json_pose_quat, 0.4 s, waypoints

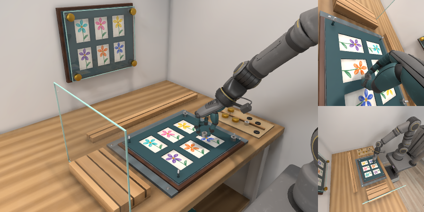R 406 -3 69, -2 -4 -100, 75 66 -4, 5, tips 13 28 104, 13 52 105, 6 38 53. Base. Camera 7 580 511, 64 -62 -45, -68 -73 2
{"arm": {"position": [0.406, -0.003, 0.069], "rotation": [0.001, -0.411, -0.911, 0.020], "gripper": 0.005, "thumb": [0.013, 0.028, 0.104], "index": [0.013, 0.052, 0.105], "middle": [0.006, 0.038, 0.053]}, "base": [0.000, 0.000, 0.000]}

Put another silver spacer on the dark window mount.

{"arm": {"position": [0.374, 0.130, 0.074], "rotation": [0.003, -0.235, -0.972, 0.005], "gripper": 0.000, "thumb": [0.014, 0.040, 0.100], "index": [0.015, 0.041, 0.101], "middle": [0.006, 0.037, 0.053]}}
